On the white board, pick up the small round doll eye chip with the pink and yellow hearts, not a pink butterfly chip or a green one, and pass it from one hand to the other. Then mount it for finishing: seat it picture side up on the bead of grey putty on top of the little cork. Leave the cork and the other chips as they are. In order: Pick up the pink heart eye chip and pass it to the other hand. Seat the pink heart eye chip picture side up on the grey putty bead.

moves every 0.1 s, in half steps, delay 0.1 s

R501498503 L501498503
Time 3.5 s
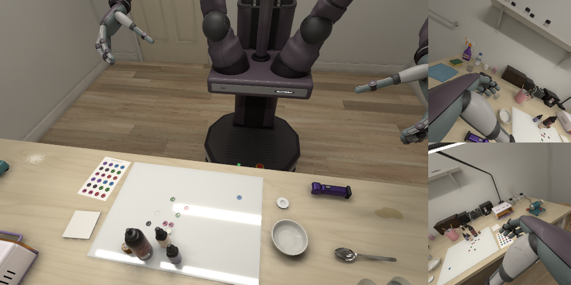C547 R434580420554559440423505436114t515476637i521609641m504609641r487610636l472611618e481517534 L580580340414547478472493596114t515524637i521391641m504391641r487390636l472389618e624516458

Lt508495502i500496499m500499500
Lt538472503i502482494m500491500r500495499l500499500
Lt566435490i503471487m500467495r498482496l497494496
R500500500 Lt560404465i505461476m500459490r497467489l494487491
Lt516394447i503475482m500455478r496463483l489479483
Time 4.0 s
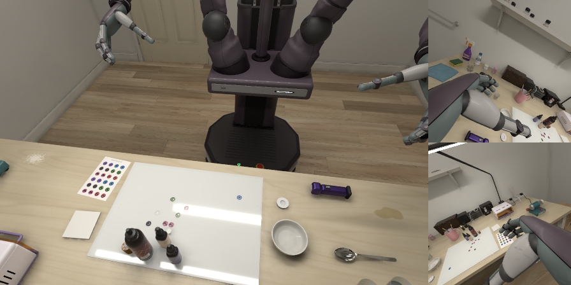C547 R434580420554559440423506436114t515476637i521609641m504609641r487610636l472611618e481517534 L580580340414547478472493596106t557496640i523372634m504377640r487383635l471389618e624516459

Lt482423457i502487490m500473483r497473484l490479481
L500500500t474460478i501492491m500489491r498486489l494490491
Lt484488495i501496496m500502501r499493493l498496496
Lt492502506i502508507m500534521r500512509l499501501
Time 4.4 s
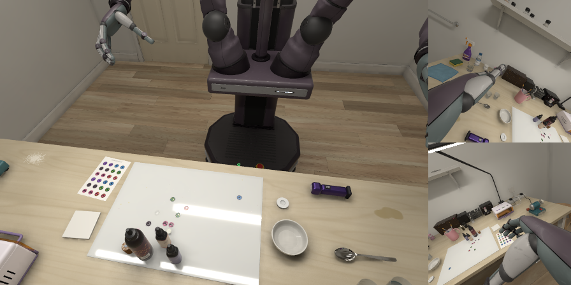C547 R434580420554559440423506436114t515476637i521609641m504609641r487610636l472611618e481517534 L580580340414547478472493596033t570387585i526345615m504332620r483343616l460368602e624516459

Lt491513515i503524520m501603515r504574526l502534518
Lt483520518i503531523m502628463r508623490l512586508
Lt474520513i502523515m501590429r508606437l518597463
Lt481512505r505548424l514559437
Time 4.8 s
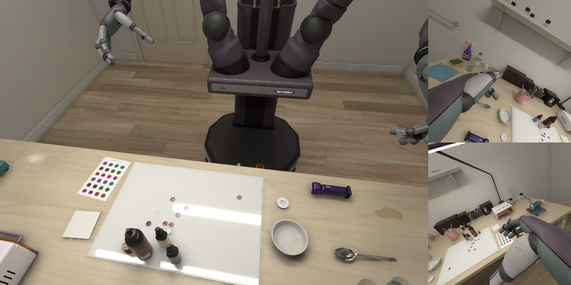C547 R434580420554559440423506436114t515476637i521609641m504609641r487610636l472611618e481517534 L580580340414547478472493596000t555397600i530365631m505441632r487423637l464411621e624516458

Lt489507502i499509504l506514451
Lt498503501m500500492
Lt500503501m500498493l501499495
R501500498497498501500 L490502502497502497500t500502500
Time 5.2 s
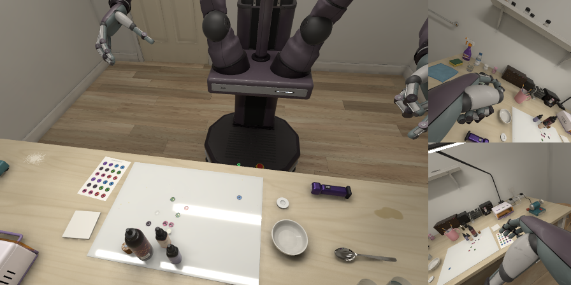C547 R434580420554559440423506436114t515476637i521609641m504609641r487610636l472611618e481517534 L580580340414547478472493596000t535410605i529381640m505470572r492471562l478470558e624516458

R500504491497494503500 L475508502495506491500t500501500
R498510479493486506500 L449518501491510482500t499500500
R495516467490480508500 L421530499486516474500
R495520458487474509500 L401538500482520467500
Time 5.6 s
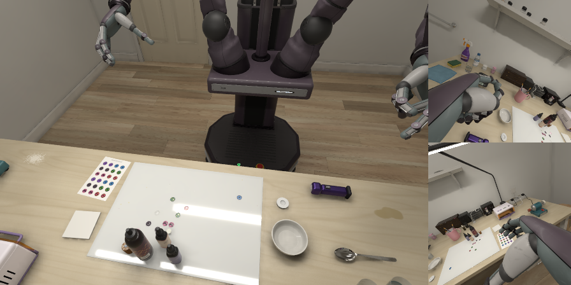C547 R434581419555559441425504434114t515476637i521609641m504609641r487610636l472611618e479517533 L577581340416549479474496596000t535411606i529382640m505468567r492471561l479470556e623516458

R495522454484472510500 L387542501481524465500
R495524454484470510500 L383544501480524462500
R495524454482470509500 L383544501480524462500
R496524452482470509500 L383544501478524461500
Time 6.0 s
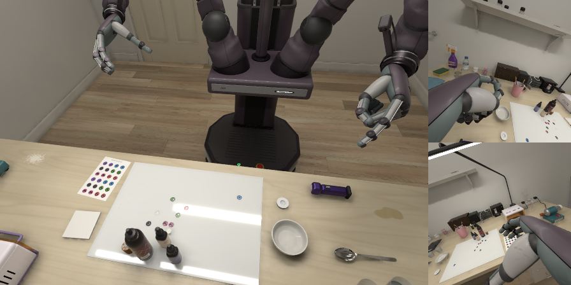C547 R434584412560558445436495424114t515476637i521609641m504609641r487610636l472611618e468518527 L562589340423562483486509599000t534411606i529382640m505468567r492471561l479470556e620517452

R496524452482470509500 L383544501478524461500
R496522452484470510500 L383546501477524463500
R496520452483472512500 L382548503477524463500
R496518452483472512500 L382550503478524461500
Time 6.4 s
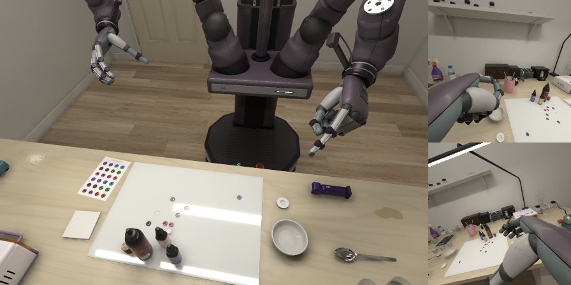C547 R433588405567556451450485415114t515476637i521609641m504609641r487610636l472611618e461517511 L544597340436575485502522598000t534411606i529382640m505468567r492471561l479470556e614518445

R496518452481472513500 L379552504478524461500
R494520451482470511500 L377556503478524461500
R496524452482470509500 L377562503478524461500
R496526452482470509500 L379570504480524462500
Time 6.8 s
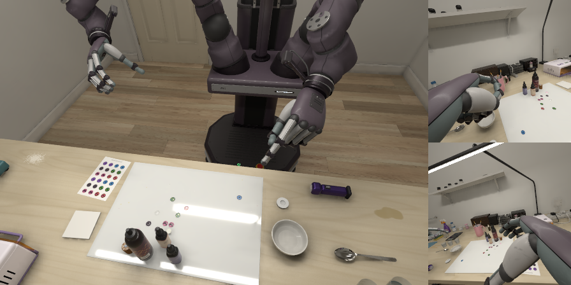C547 R432591397570557456465474410114t515476637i521609641m504609641r487610636l472611618e463517483 L526606340450585483520530593000t534411606i529382640m505468567r492471561l479470556e599519438

R498526453482470509500 L381576505479524464500
R498524453482470509500 L386586504480522467500
R498522451484470510500 L392596505481520469500
R498522451484470510500 L403606506484516473500
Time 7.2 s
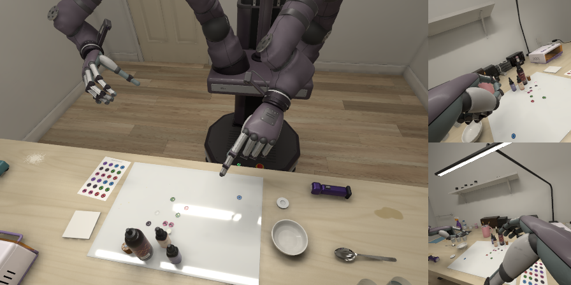C547 R432595390573557463482464408114t515476637i521609641m504609641r487610636l472611618e460524465 L508618340465591479538534586000t534411606i529382640m505468567r492471561l479470556e579523433

R498522451484470510500 L414614504486514478500
R500520456485472509500e476560434 L428612504489512482500
R501518461486476507500 L441600504491510487500
R503514470489480506500 L454578503493506490500
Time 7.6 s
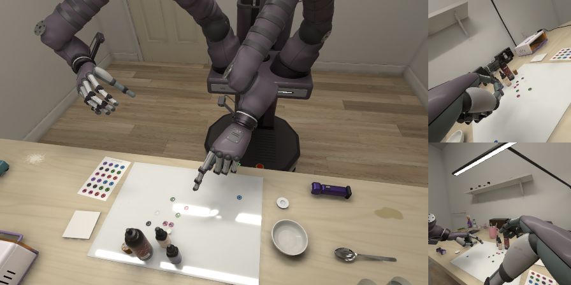C547 R431599382575559470499456410114t515476637i521609641m504609641r487610636l472611618e455533454 L494635340476594475550534579000t534411606i529382640m505468567r492471561l479470556e562532428

R503510479491486505500 L468556503496504494500
R501504487 L481536502497502497500
hold
hold
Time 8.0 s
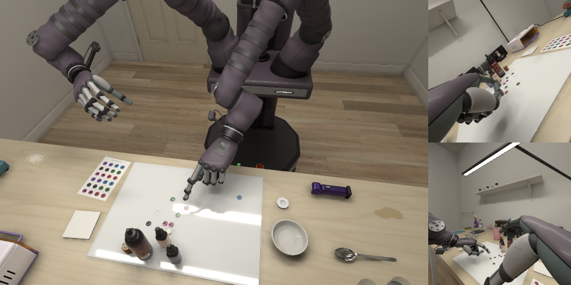C547 R431601378576559474508451413114t515476637i521609641m504609641r487610636l472611618e453538449 L487646340480594473554534577000t534411606i529382640m505468567r492471561l479470556e554540425

R502498501
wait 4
R503496503 L504496502
R505494504
hold
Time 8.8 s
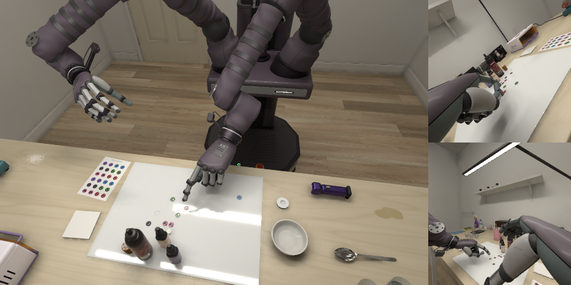C547 R431602378576559474509451413114t515476637i521609641m504609641r487610636l472611618e453539448 L487647340480594472554534577000t534411606i529382640m505468567r492471561l479470556e554540425

hold
hold
L504498502
L508502502e511504490
L513508500
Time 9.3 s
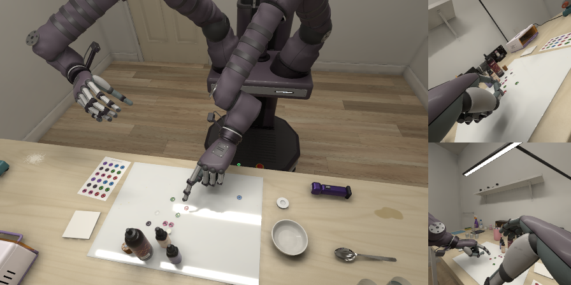C547 R431601378576559474509451413114t515476637i521609641m504609641r487610636l472611618e453538449 L487647340480594472554534577000t534411606i529382640m505468567r492471561l479470556e554540425

L521518498
L521524498
R502498501 L518524499
L511518501
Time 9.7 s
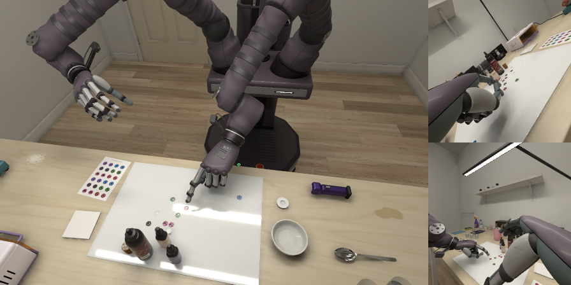C547 R431601378576559474509451413114t515476637i521609641m504609641r487610636l472611618e453538449 L489649340480594472554534577000t534411606i529382640m505468567r492471561l479470556e557541422

L506512501
hold
hold
hold
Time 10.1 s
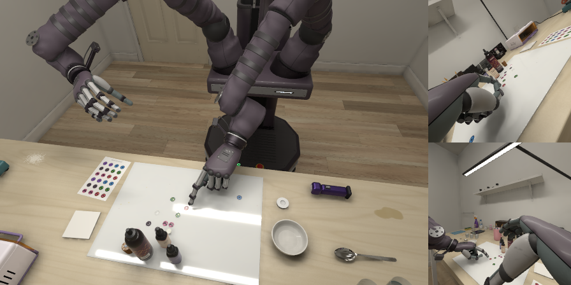C547 R431601378576559474509451413114t515476637i521609641m504609641r487610636l472611618e453539449 L490652340480594472555534577000t534411606i529382640m505468567r492471561l479470556e558542420

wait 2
L502502501
L502504501
L502506501
L502506501
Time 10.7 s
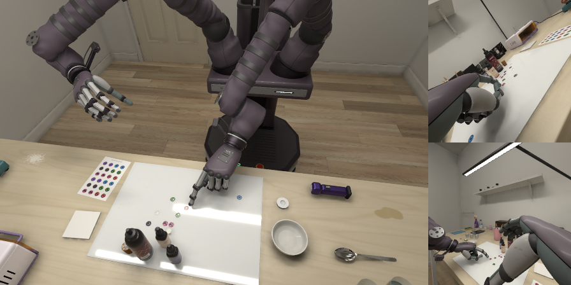C547 R431601378576559474509451413114t515476637i521609641m504609641r487610636l472611618e453539449 L491653340480594472554534577000t534411606i529382640m505468567r492471561l479470556e558543420

L502506501
hold
L501504503
L501506503
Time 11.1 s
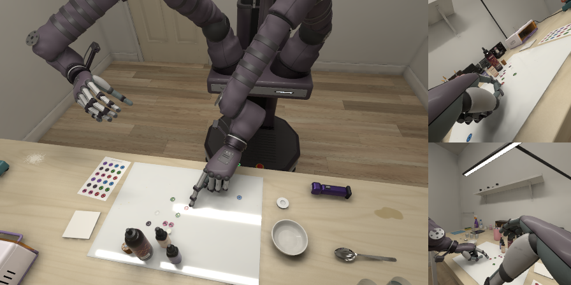C547 R431601378576559474509451413114t515476637i521609641m504609641r487610636l472611618e453539449 L491654339480594472554534577000t534411606i529382640m505468567r492471561l479470556e558544419

L501506503
L502506501
L502506501
L502508501
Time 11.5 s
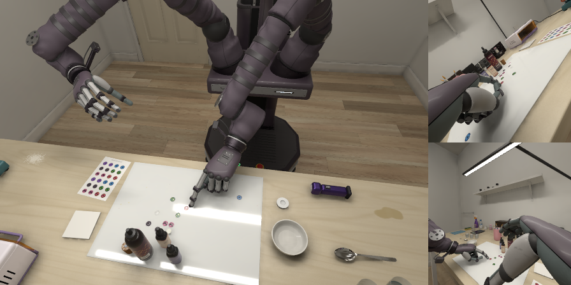C547 R431601378576559474509451413114t515476637i521609641m504609641r487610636l472611618e453539449 L490655339480594472554534577000t534411606i529382640m505468567r492471561l479470556e558544419

L504508502
L502498501500500500500
Li501502501
L502496501
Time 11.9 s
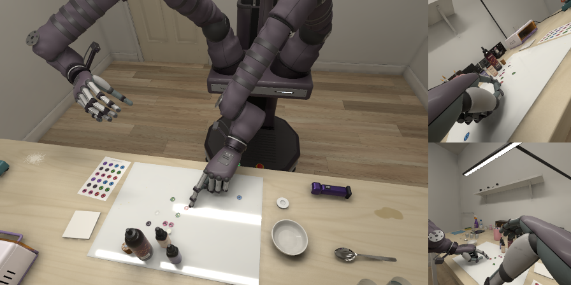C547 R431601378576559474509451413114t515476637i521609641m504609641r487610636l472611618e453539449 L490655339479594472554535576000t534411606i529381640m505468567r492471561l479470556e559545418

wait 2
Li500502500
hold
L504496502
L504492502
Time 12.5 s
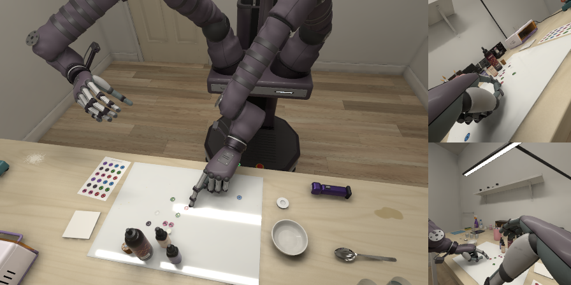C547 R431601378576559474509451413114t515476637i521609641m504609641r487610636l472611618e453539449 L490655339480594472554535576000t534411606i530382640m505468567r492471561l479470556e558545418

L498488499i500502501
L489486495i500502501
L482488492i500499500
L478492490
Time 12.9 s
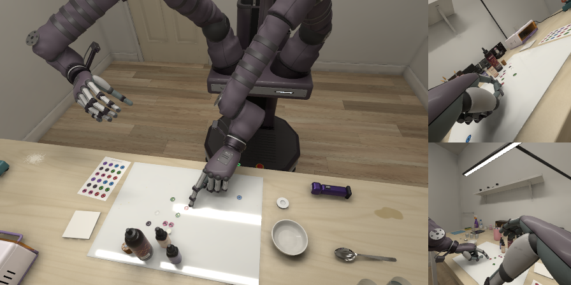C547 R431601378576559474509451413114t515476637i521609641m504609641r487610636l472611618e453539449 L490654339480594472554534577000t534411606i530384641m505468567r492471561l479470556e558544419

L482496492
L489502495
L496502498
L500506500
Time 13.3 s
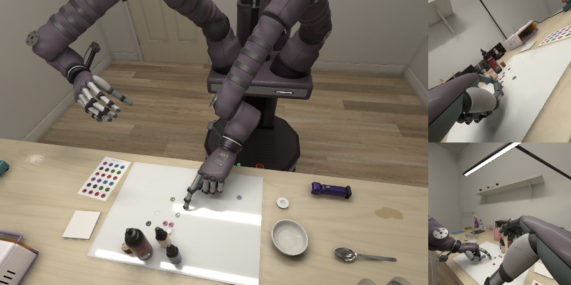C547 R431601378576559474509451413114t515476637i521609641m504609641r487610636l472611618e453539449 L487654338480594472554534577000t534411606i530383640m505468567r492471561l479470556e555545420

L502506501500500500500
hold
L502504510
L505502522
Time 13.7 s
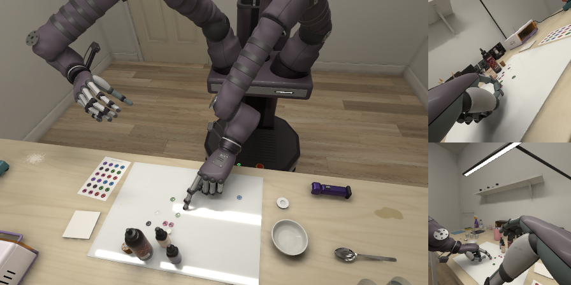C547 R431601378576559474509451413114t515476637i521609641m504609641r487610636l472611618e453539449 L487654338480594472554534576000t534411606i530382640m505468567r492471561l479470556e554546420

L508502541500498500500
L510500560501496498500i500502501
L512498585501492498500
L513498605501490498500i500504502
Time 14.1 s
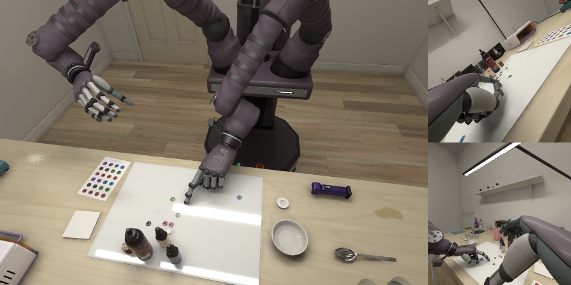C547 R431601378576559474509451413114t515476637i521609641m504609641r487610636l472611618e453539449 L487655344480594472554535577000t534411606i530380639m505468567r492471561l479470556e555544421

L515500619501490498500
L516500622501490498500
L517500607
L514500584501494498500
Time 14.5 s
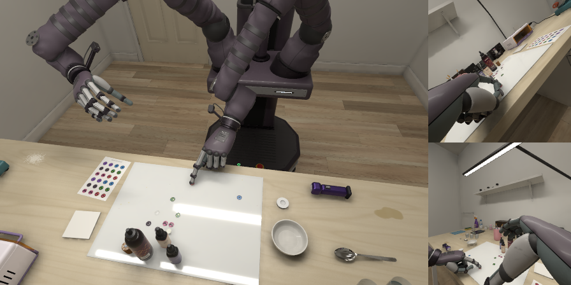C547 R431601378576559474509451413114t515476637i521609641m504609641r487610636l472611618e453539449 L489655361482594471549535580000t534411606i530381640m505468567r492471561l479470556e554537428

L511502562
L510504549
L509504542
L509504537i499503501
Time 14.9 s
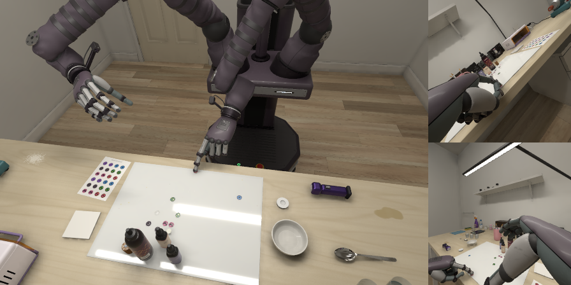C547 R431601378576559474509451413114t515476637i521609641m504609641r487610636l472611618e453539449 L491655370483594470548535581000t534411606i530381640m505468567r492471561l479470556e553534433

L507502528i499504501
L504498515
L501490507i500504501
L502482505
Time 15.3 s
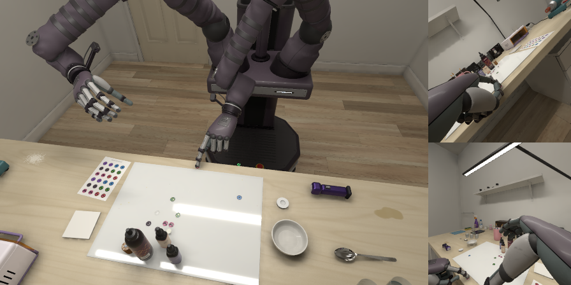C547 R431601378576559474509451413114t515476637i521609641m504609641r487610636l472611618e453539449 L492655375483594470548534581000t534411606i529383640m505468567r492471561l479470556e553533434

L503472512
L507462523i500499500
L507466523i500498499
L505476518i500498499
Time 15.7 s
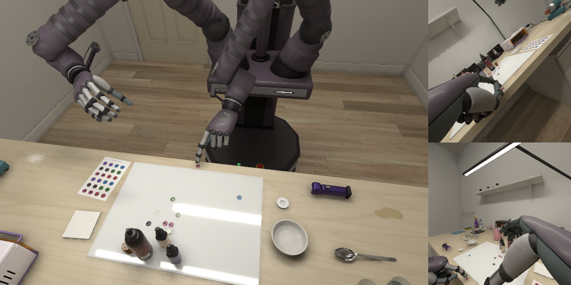C547 R431601378576559474509451413114t515476637i521609641m504609641r487610636l472611618e453539449 L492651377483594471548534581000t534411606i529384641m505468567r492471561l479470556e555530437

hold
Li500499500
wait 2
L502504496
L500508491
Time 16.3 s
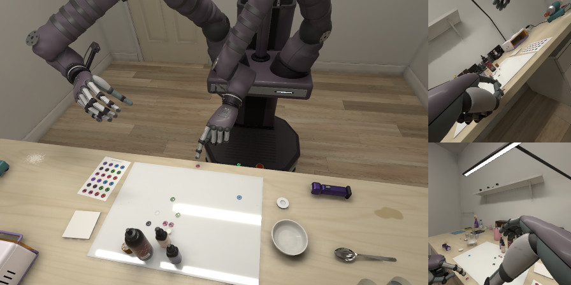C547 R431601378576559474509451413114t515476637i521609641m504609641r487610636l472611618e453539449 L493649379483594471548534581000t534411606i529382640m505468567r492471561l479470556e556528439

L499516484
L498522481
L499526484
L498526490
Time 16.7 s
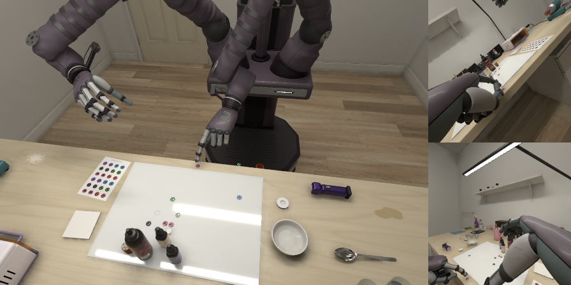C547 R431601378576559474509451413114t515476637i521609641m504609641r487610636l472611618e453539449 L492651377483594471548534581000t534411606i529383640m505468567r492471561l479470556e555530437

L500520496
L503514499
L503508499
L504504502
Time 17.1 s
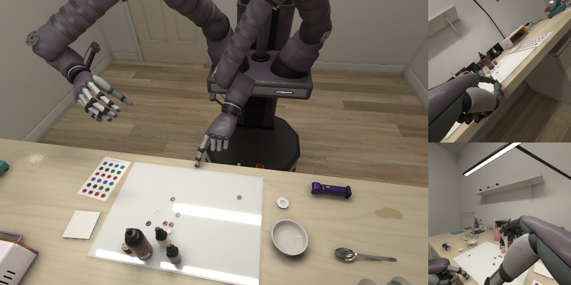C547 R431601378576559474509451413114t515476637i521609641m504609641r487610636l472611618e453539449 L492655375483594471548534581000t534411606i529382640m505468567r492471561l479470556e553533435

L503502508
L503500512
L504500515i500503501
L505500518
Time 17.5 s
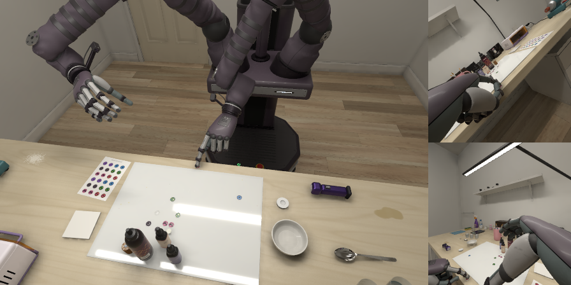C547 R431601378576559474509451413114t515476637i521609641m504609641r487610636l472611618e453539449 L492655376483594470548534581000t534411606i529380639m505468567r492471561l479470556e553533434

L505500518
L505500518i500504501
hold
Li500504502
